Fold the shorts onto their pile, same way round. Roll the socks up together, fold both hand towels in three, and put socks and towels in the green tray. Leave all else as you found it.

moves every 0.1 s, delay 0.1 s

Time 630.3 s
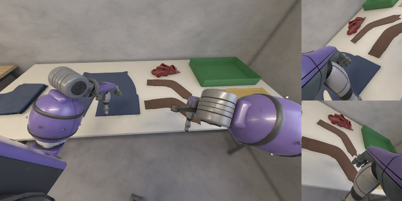C548 R539601311500600500529500596096t515488623i521606624m504606625r487607622e602561260 L456601330500600500471500404096t515512623i521394624m504394625r487393622e416601261 E517548

hold
E490498
E465493
E431486
E400480
E381476
E380476
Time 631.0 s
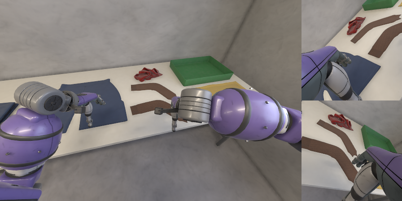C546 R519602318500600500507500600096t515488623i521606624m504606625r487607622e593562282 L435602317500600500493500400096t515512623i521394624m504394625r487393622e411602241 E504546

E396479
E430486
hold
hold
hold
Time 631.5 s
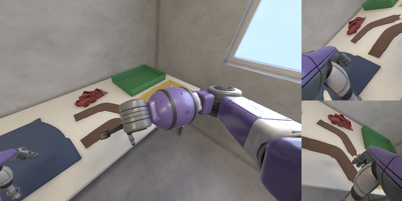C540 R475604316500600500459500591096t515488623i521606624m504606625r487607622e557564319 L401604275500600500541500409096t515512623i521394624m504394625r487393622e416604197 E476540

hold
hold
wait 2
E509499
E531498
E561496
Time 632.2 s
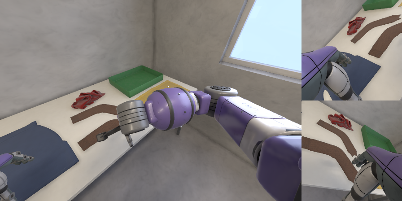C540 R476604316500600500459500591096t515488623i521606624m504606625r487607622e557564319 L401604275500600500541500409096t515512623i521394624m504394625r487393622e416604197 E476540

E594494
E622492
E644491
E657490
E659490
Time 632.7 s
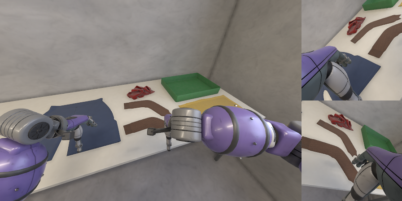C537 R533605313500600500521500598096t515488623i521606624m504606625r487607622e600565267 L449605325500600500479500402096t515512623i521394624m504394625r487393622e413605254 E513538

E651491
E632492
E606493
E573495
hold
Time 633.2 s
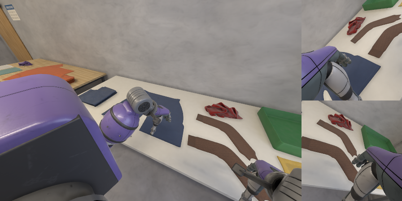C535 R577605277500600500576500565096t515488623i521606624m504606625r487607622e603566200 L517605337500600500424500435096t515512623i521394624m504394625r487393622e446605301 E550535

hold
hold
hold
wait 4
B501503500
B503506500
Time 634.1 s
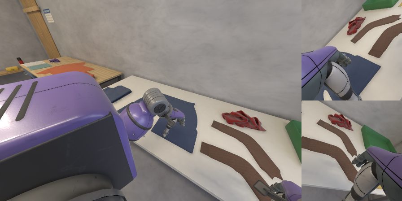C535 R581606269500600500581500558096t515488623i521606624m504606625r487607622e599566190 L527606335500600500419500442096t515512623i521394624m504394625r487393622e453606306 E555535

B504510500
B505513500
B507516500
B508518500
B509521500
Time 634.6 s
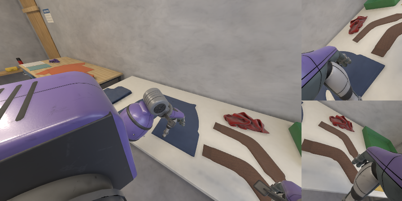C535 R581606270500600500581500558096t515488623i521606624m504606625r487607622e600566190 L527606335500600500419500442096t515512623i521394624m504394625r487393622e453606306 E555535

B510525500
B511527500
B513530500
B514531500
B514534500
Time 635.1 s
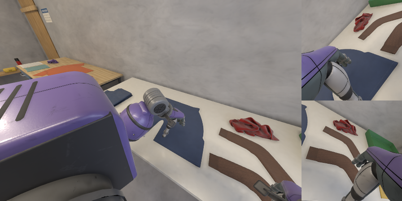C535 R581606269500600500581500558096t515488623i521606624m504606625r487607622e600566190 L527606335500600500419500442096t515512623i521394624m504394625r487393622e453606306 E555535

B515536500
B515537500
B516538500
B516538501
B517540501
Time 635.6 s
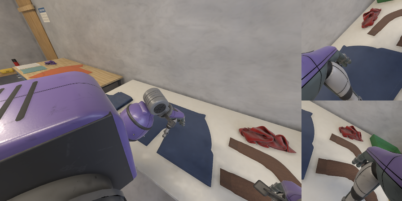C535 R581606269500600500581500558096t515488623i521606624m504606625r487607622e599566193 L527606335500600500419500442096t515512623i521394624m504394625r487393622e452606308 E555535

B517540500
B517541500
B517540500
B517540500
B517538500
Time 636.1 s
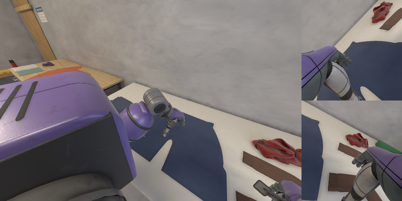C535 R581606269500600500581500558096t515488623i521606624m504606625r487607622e599566192 L527606335500600500419500442096t515512623i521394624m504394625r487393622e452606308 E555535

B516537500
B515537500
B515536500
B514534500
B514532500
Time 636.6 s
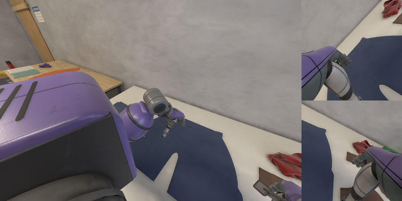C535 R581606269500600500581500558096t515488623i521606624m504606625r487607622e599566192 L527606335500600500419500442096t515512623i521394624m504394625r487393622e453606307 E555535

B513529500
B511527500
B510524500
B509522500
B508519500
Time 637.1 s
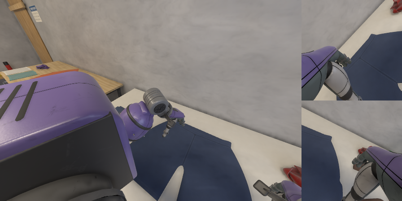C535 R581606269500600500581500558096t515488623i521606624m504606625r487607622e599566191 L527606335500600500418500442096t515512623i521394624m504394625r487393622e453606307 E555535

B507516500
B505512500
B504508500
B502506500
hold
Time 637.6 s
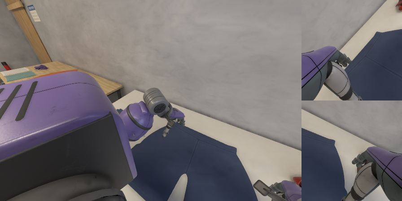C535 R581606269500600500582500558096t515488623i521606624m504606625r487607622e600566190 L527606335500600500418500442096t515512623i521394624m504394625r487393622e453606306 E555535

hold
hold
hold
hold
hold
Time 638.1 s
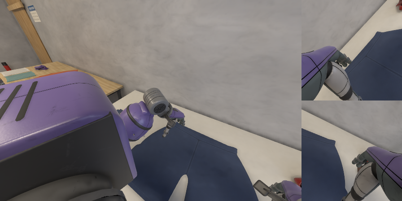C535 R581606269500600500581500558096t515488623i521606624m504606625r487607622e599566190 L527606335500600500419500442096t515512623i521394624m504394625r487393622e453606306 E555535

hold
hold
R500501500 L500501500
R499507500e495522500 L500507500e495502504
R499517500499500501500e490550502 L499517500499500501500e491507509
R499525499e486567504 L499524499e489513511
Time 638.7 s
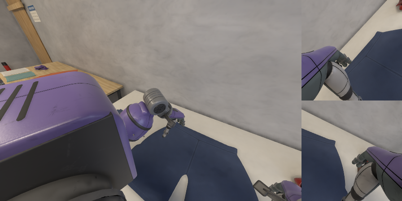C535 R580606269500600500582500558096t515488623i521606624m504606625r487607622e597575190 L526607334500600500419499442096t515512623i521394624m504394625r487393622e450605306 E555535

R500525500e484566505 L500524500e489515511
R500524500e482562506 L500523500e489514510
R500521500e481558508 L500521500e490513511
R500512501501500499500e482550512 L501512501501500499500e494510514
R501504501e483538512 L501504501e495502514
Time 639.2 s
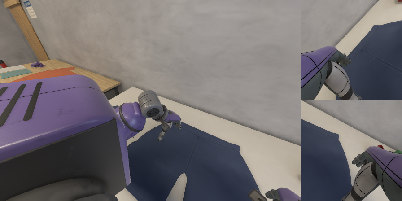C535 R575606265499600499581501558096t515488623i521606624m504606625r487607622e583593190 L521606331499600499419499442096t515512623i521394624m504394625r487393622e440599309 E555535

Re489518507 Le496497508
R500499500500500499500
hold
hold
R500502498500497500500t500502501i500498501m500498500r500498500 L505502500500502500500t500498501i500502501m500502500r500502500
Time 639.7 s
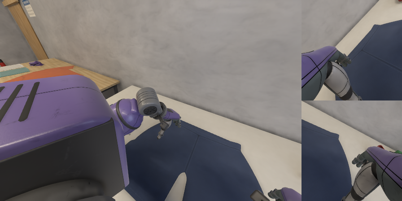C535 R575603265500600500582500558096t515488623i521606624m504606625r487607622e579595191 L521603331500600500418500442096t515512623i521394624m504394625r487393622e439596311 E555535

R500503495500493500500t500507501i500493501m500492500r500492500 L512503499501504500500t500493501i500507501m500508500r500508500
R501504492500489500500t500511501i500489501m500488500r500488500 L519504499502506501500t500489501i500511501m500512500r500512500
R501505490500486500500t500512501i500487500m500488500r500488500 L524505498503508501500t500488500i500513500m500512500r500512500
R500506488500484500500t500512500i500489500m500488500r500488500 L527506499503510501500t500488500i500511500m500512500r500512500
R501506487500484500500t500512500i500488500m500488500r500488500 L529506499503510501500t500488500i500512500m500512500r500512500
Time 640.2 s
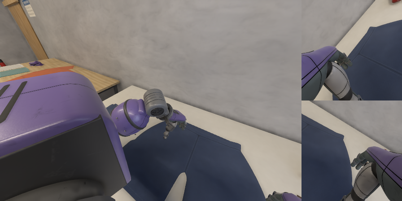C535 R575605262500600500572500569081t515499624i521594625m504595625r488595622e580594184 L528605330498600503414500449081t515501624i521406625m504405625r488405622e444596314 E555535

R501507487500483500500t500510500i500495500m500494500r500495500 L530506498503511501500t500493500i500503500m500502500r500507500
R501507487500483500500t500505500i500495500m500495500r500495500 L529506498503510501500t501480499i500510500m500505500r500505500
R501507487500482501500t500503500m500499500 L530506498503510501500t500497500i500503500
R501506487500483501500t500512499i500493500m500496500 L530506498503510501500t500489499i500508499m500506499r500502500
R501506487500483500500t500501500i500499500m500499500 L529507498503511500500t499507500i500498500m500502500
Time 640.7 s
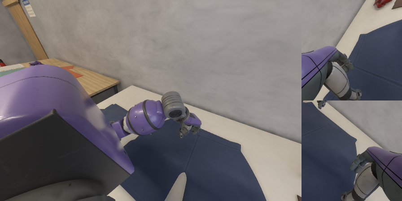C535 R576609255500600500544500590057t515511624i521583625m504584625r488584622e581588163 L545608330497600509405500468050t516483624i521419626m504416625r488416622e460596319 E555535

R500506488501483500500t500498500m500499500 L529507499503511500500i500498500
R500507488500483501500 L529506499503510500500
R501507487500483500500 L529506498503510500500
R501507487500483500500 L529507498503510500500
R501507487500482500500 L530507498503511500500
